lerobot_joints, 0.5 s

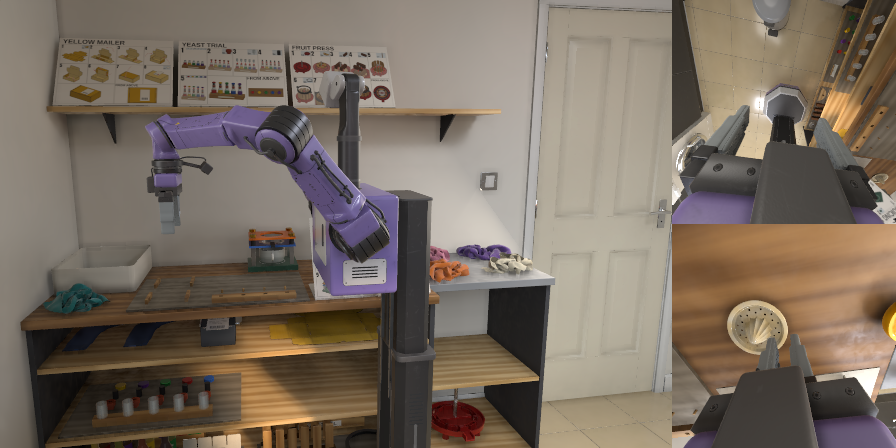R joints 152 60 -112 92 77 -66 -41, -113 -683 929, 0 0 -100, -100 -1 0, 20. L joints 145 19 51 84 -5 -104 77, 499 97 1208, 0 0 -100, 0 -100 0, 94. Torso joints 779. Base. Camera 323 1322 1417, -17 -97 -17, -98 18 0
{"right_j1.pos": 151.9, "right_j2.pos": 59.5, "right_j3.pos": -111.6, "right_j4.pos": 92.2, "right_j5.pos": 77.4, "right_j6.pos": -66.2, "right_j7.pos": -40.8, "right_grip.pos": 21, "left_j1.pos": 145.4, "left_j2.pos": 18.9, "left_j3.pos": 50.9, "left_j4.pos": 83.9, "left_j5.pos": -5.0, "left_j6.pos": -104.0, "left_j7.pos": 76.8, "left_grip.pos": 100, "t1.pos": 779.4, "forward.pos": 0.0, "left.pos": 0.0, "turn_left.pos": 0.0}

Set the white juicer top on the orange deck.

{"right_j1.pos": 152.3, "right_j2.pos": 65.7, "right_j3.pos": -108.4, "right_j4.pos": 88.5, "right_j5.pos": 77.3, "right_j6.pos": -61.4, "right_j7.pos": -42.1, "right_grip.pos": 21, "left_j1.pos": 145.3, "left_j2.pos": 19.0, "left_j3.pos": 50.8, "left_j4.pos": 83.9, "left_j5.pos": -5.1, "left_j6.pos": -104.0, "left_j7.pos": 76.8, "left_grip.pos": 100, "t1.pos": 779.4, "forward.pos": 0.0, "left.pos": 0.0, "turn_left.pos": 0.0}
